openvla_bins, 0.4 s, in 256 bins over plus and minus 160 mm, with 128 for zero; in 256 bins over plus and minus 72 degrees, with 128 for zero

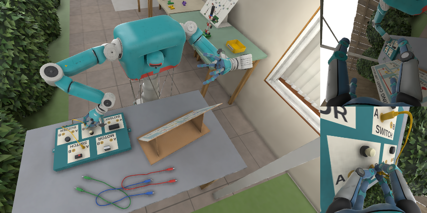R -423 114 934, -66 69 29, -75 -64 -17, 1, tips 0 0 120, 12 0 121, 0 14 122, -6 0 123. L 226 -186 794, -98 20 -10, -18 -47 87, 126, tips 0 73 123, 73 0 123, 0 -73 123, -73 0 123. Base. Camera 880, 3 -60 -80

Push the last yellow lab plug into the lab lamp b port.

126 127 129 125 132 125 0 128 128 128 128 128 128 128 128 128 128 128 128 128 128 128 128 128 128 255 128 128 128 128 128 128 128 128 128 128 128 128 128 128 128
